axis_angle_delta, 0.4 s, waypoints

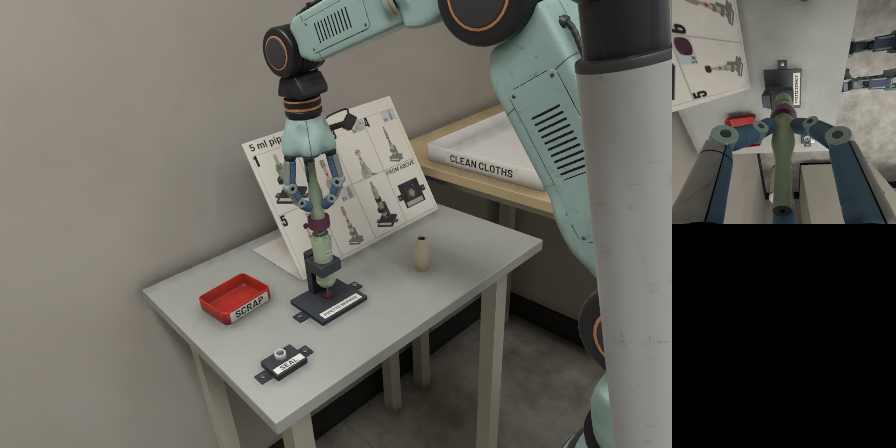R 491 -36 975, -1 0 -100, -76 65 0, 19, tips 0 -18 146, 15 8 147, -14 9 146. Base. Camera -106 541 1351, 62 -64 -46, -75 -65 -10

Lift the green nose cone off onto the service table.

position: 0.0 0.0 1.0; rotation: -0.22 -0.67 -0.71 0.7; gripper: 0.4; thumb: 0.0 1.0 -0.5; index: -1.4 -0.7 -0.8; middle: 1.3 -0.8 -0.8
base: 0.0 0.0 0.0
